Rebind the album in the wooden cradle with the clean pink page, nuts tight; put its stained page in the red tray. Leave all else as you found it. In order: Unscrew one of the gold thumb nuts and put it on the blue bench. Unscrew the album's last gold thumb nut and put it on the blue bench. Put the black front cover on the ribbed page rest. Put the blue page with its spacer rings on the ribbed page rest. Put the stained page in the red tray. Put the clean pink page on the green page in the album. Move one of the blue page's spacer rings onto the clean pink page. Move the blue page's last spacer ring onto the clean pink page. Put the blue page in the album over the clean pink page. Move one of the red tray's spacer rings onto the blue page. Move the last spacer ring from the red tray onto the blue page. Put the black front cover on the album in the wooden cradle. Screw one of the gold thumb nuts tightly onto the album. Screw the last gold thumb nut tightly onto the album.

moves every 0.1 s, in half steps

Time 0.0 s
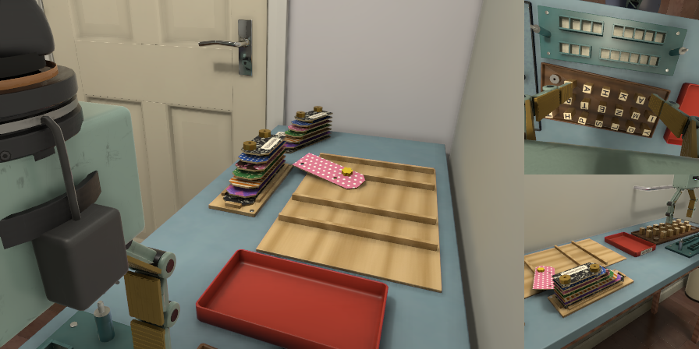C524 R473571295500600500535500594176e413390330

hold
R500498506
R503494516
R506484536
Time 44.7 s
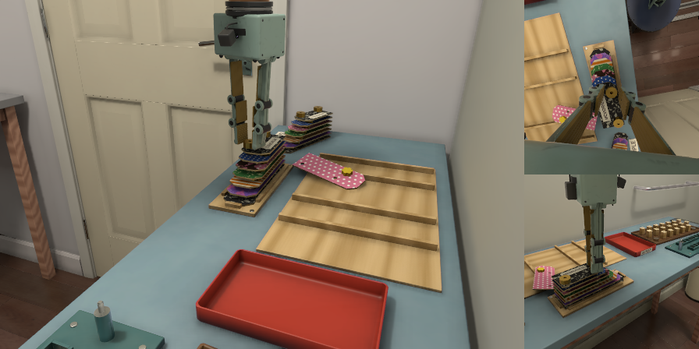C524 R497565458500600500428500569038e423397417

R500500500500584500500
R500500500500584500500
R500500500500584500500
R500500500500586500500
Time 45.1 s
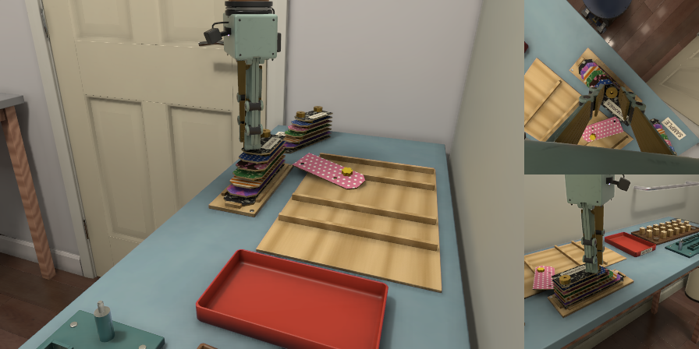C524 R497565458500600500480500598038e423397417

R500500500500584500500
R500500500500584500500
R500500500500584500500
R500500500500584500500
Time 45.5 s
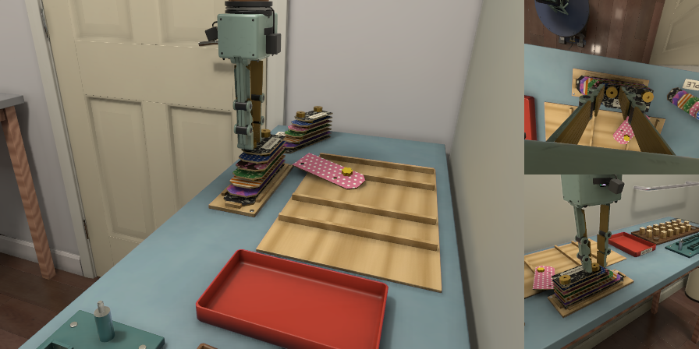C524 R497565458500600500540500592038e423397417

R500500500500584500500
R500500500500584500500
R500500500500584500500
R500500500500584500500
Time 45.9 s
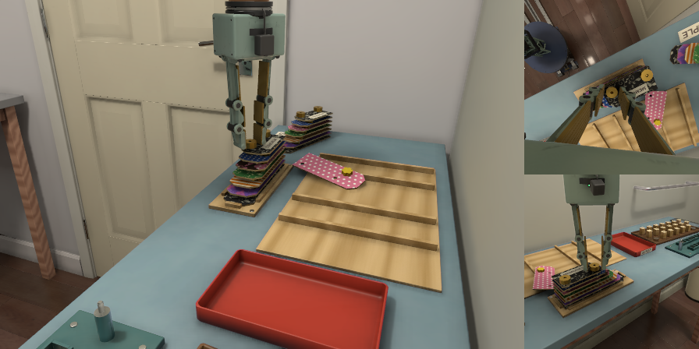C524 R497565458500600500585500553038e423397417

R500500500500584500500
R500500500500584500500
R500500500500584500500
R500500500500584500500
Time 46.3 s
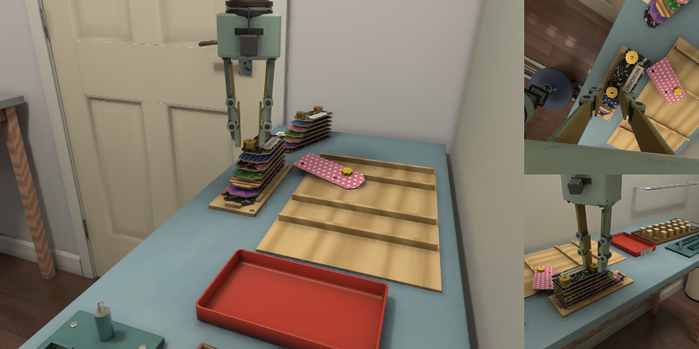C524 R497565458500600500600500495038e423397417

R500500500500584500500
R500500500500584500500
R500500500500584500500
R500500500500572500500
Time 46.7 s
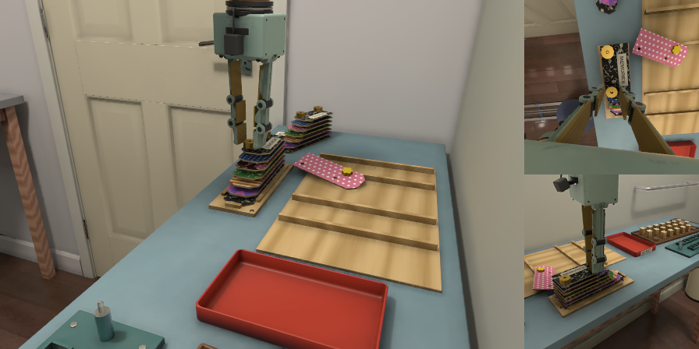C524 R497565458500600500584500445038e423397417

R500500500500542500500
hold
hold
R500500500500498500479
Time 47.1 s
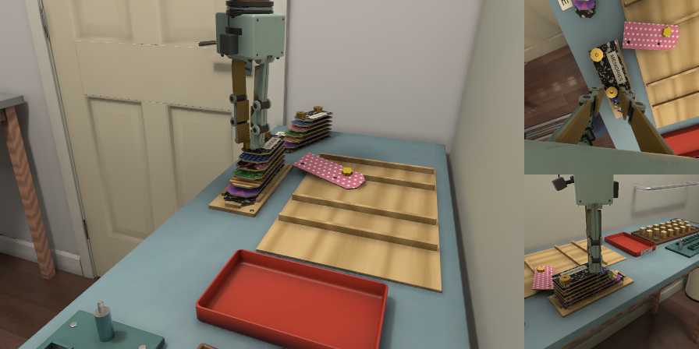C524 R497565458500600500566500425038e423397417

hold
hold
hold
hold
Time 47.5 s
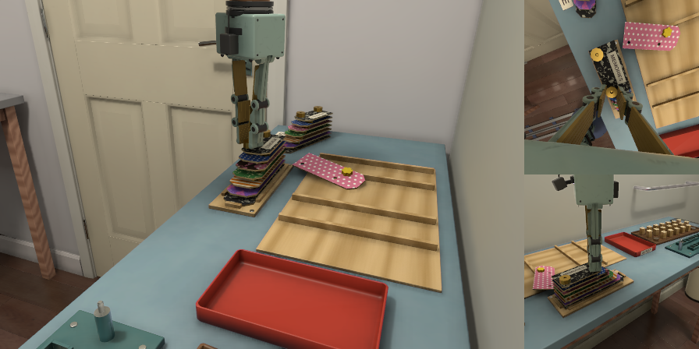C524 R497565458500600500567500426027e423397417

hold
R500500500500488500500
R500500500500456500500
R500500500500428500500
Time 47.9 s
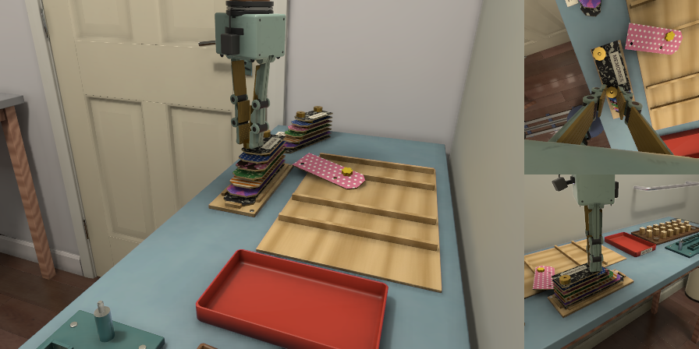C524 R497565458500600500576500435027e423397417

R500500500500416500500
R500500500500416500500
R500500500500416500500
R500500500500416500500
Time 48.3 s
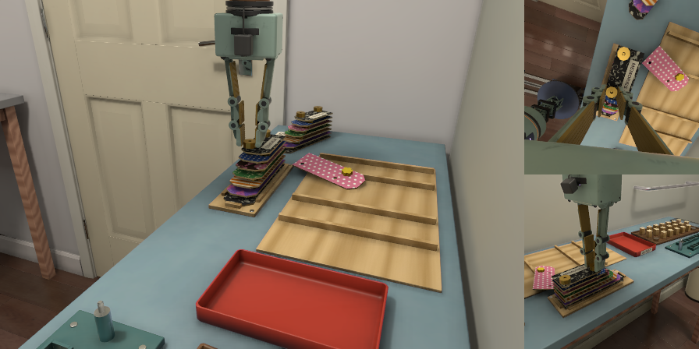C524 R497565458500600500599500489027e423397417

R500500500500416500500
R500500500500416500500
R500500500500416500500
R500500500500416500500
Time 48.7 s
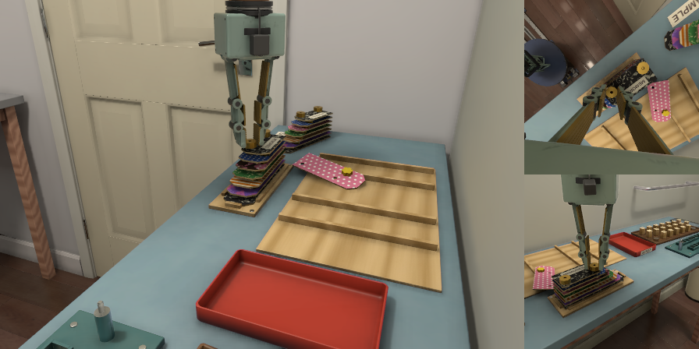C524 R497565458500600500588500548027e423397417

R500500500501416502500
R500500500501416502500
R500500500500416500500
R500500500500416500500
